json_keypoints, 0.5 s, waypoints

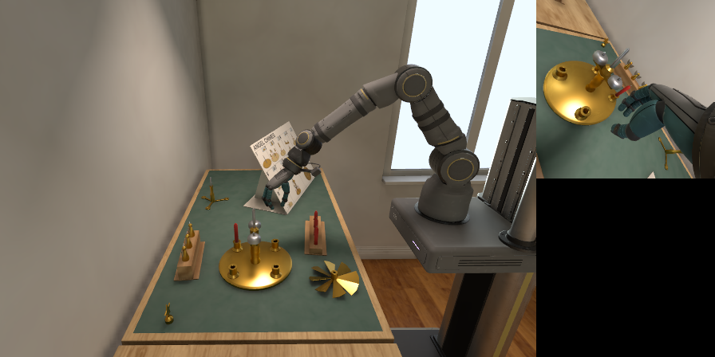R 558 -32 950, 1 -2 -100, 95 32 0, 24, tips 13 21 104, 20 58 105, 6 57 105. Base. Camera 574 823 1414, 1 -92 -40, -100 -1 -1
{"arm": {"points": [556.7, -30.1, 1069.9, 537.2, -39.1, 949.9, 578.6, -24.9, 950.0], "thumb": [12.5, 21.1, 104.4], "index": [20.5, 57.6, 104.9], "middle": [5.6, 57.5, 105.5]}, "base": [0.0, 0.0, 0.000]}

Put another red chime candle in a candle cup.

{"arm": {"points": [438.7, -47.9, 1051.7, 418.2, -56.5, 931.7, 459.0, -39.9, 931.7], "thumb": [12.3, 20.9, 104.4], "index": [20.5, 57.7, 104.9], "middle": [5.6, 56.7, 105.4]}, "base": [0.1, -0.1, 0.000]}
